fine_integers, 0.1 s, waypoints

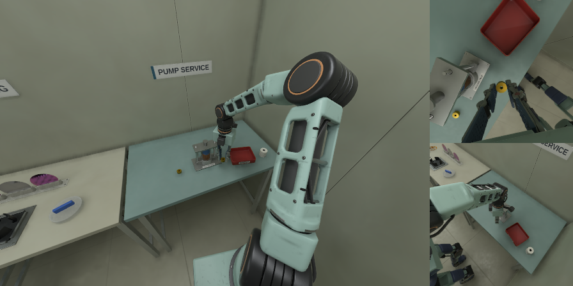R 513 -23 122, -1 0 -100, -57 -82 1, 26. Base. Camera 2 119 691, 74 -14 -66, -19 -98 0
51280,-2322,12172,29931,-9355,-72,2646,0,0,0

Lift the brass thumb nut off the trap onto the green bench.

50335,-2548,6708,28811,-12414,-84,1161,59,-40,1
